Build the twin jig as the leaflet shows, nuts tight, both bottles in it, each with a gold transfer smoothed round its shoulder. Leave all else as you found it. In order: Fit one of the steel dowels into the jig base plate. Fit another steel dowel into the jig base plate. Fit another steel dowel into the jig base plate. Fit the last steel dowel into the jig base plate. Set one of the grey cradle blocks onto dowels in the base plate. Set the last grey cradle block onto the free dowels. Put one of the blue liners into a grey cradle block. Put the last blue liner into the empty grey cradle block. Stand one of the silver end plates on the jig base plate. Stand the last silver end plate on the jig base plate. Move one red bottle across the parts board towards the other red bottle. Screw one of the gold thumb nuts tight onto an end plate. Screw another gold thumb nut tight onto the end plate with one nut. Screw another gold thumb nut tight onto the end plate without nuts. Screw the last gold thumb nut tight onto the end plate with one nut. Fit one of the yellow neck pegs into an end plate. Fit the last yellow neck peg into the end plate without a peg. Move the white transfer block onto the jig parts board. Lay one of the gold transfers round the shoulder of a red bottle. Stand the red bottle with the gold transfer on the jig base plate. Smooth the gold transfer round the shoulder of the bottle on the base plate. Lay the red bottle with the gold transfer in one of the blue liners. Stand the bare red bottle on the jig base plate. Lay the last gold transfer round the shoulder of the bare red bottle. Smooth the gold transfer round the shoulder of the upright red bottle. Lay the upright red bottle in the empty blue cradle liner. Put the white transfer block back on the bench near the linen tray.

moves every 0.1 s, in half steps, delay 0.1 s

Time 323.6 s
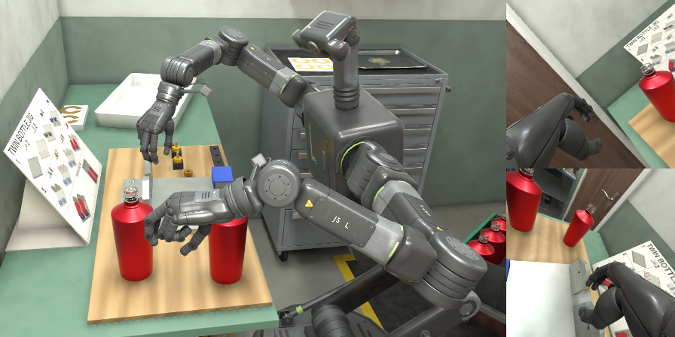C527 R449652555500600500449500414040t515519624i523574625m506574625r490541566l479539559e492601651 L471631430458591500591542502040t515481624i524425626m507426625r490460566l479461559e584627413

R527550591500514500500
R527550591500514500500e556540569
R528552593501512498500e563542567
R526552592500512500500e570546566
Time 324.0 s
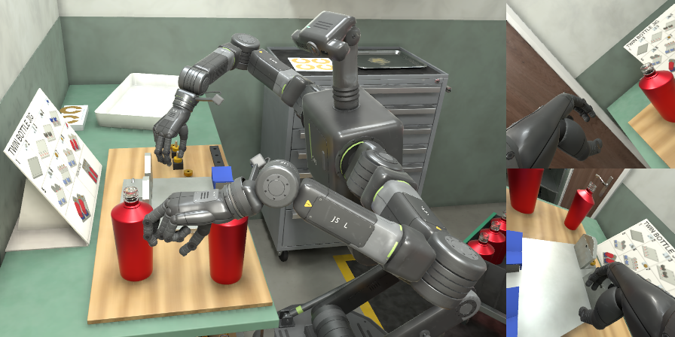C527 R455663575499600500441499419040t515519624i523574625m506574625r490541566l479539559e504611667 L471631430458591500591542502040t515481624i524425626m507426625r490460566l479461559e584627413

R525550590502512501500
R522546580502512501500
R516542555
R509532529501504498500
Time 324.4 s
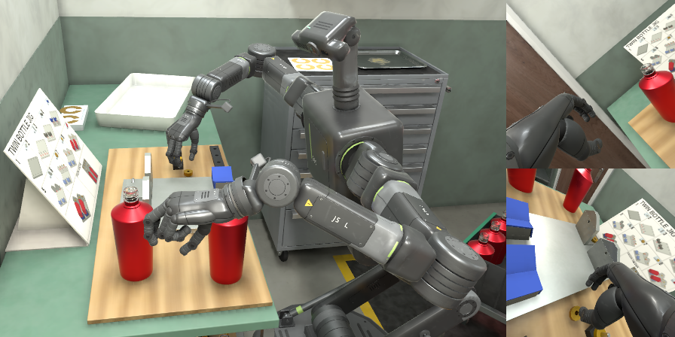C527 R460674592499600500434499425040t515519624i523574625m506574625r490541566l479539559e518621677 L471631430458591500591542502040t515481624i524425626m507426625r490460566l479461559e584627413

R502520511
R501510504
hold
hold
